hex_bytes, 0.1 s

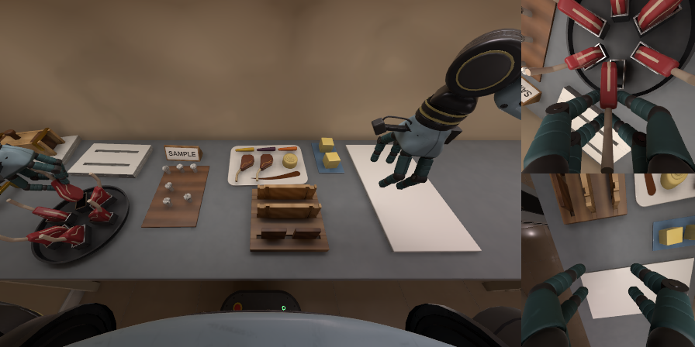R 295 311 256, -1 100 0, 14 0 99, 59, tips 19 -38 131, 19 38 131, -19 37 131, -19 -37 131. L -601 421 307, 27 96 11, -83 29 -48, 16, tips 19 17 130, 19 -16 131, -19 -7 130, -19 4 131. Base. Head 0 52. Camera 529, 0 79 62, 100 0 0

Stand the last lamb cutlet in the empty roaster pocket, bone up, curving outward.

8008008008008008007728008008008008008008008008008008008007FE822821800800800FD3800800800800800800800800800800800800800800800800800
